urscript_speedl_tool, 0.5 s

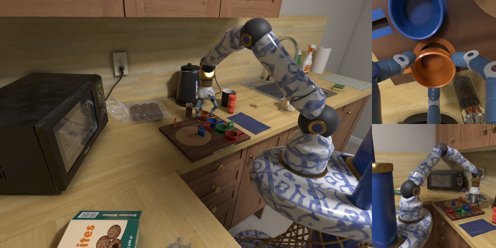R 110 493 993, 0 100 0, -98 0 21, 51, tips 0 -34 146, 29 17 146, -29 17 146. Base. Camera 543, 2 49 87, 100 -4 0

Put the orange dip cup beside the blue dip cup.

speedl(in_tool([0.001, 0.000, 0.024, 0.00, 0.00, 0.00]), a=5)
rq_move(189)
set_thumb([0.000, -0.017, 0.005])
set_index([0.022, 0.013, 0.009])
set_middle([-0.023, 0.013, 0.008])
set_base([0.000, 0.000, 0.000])
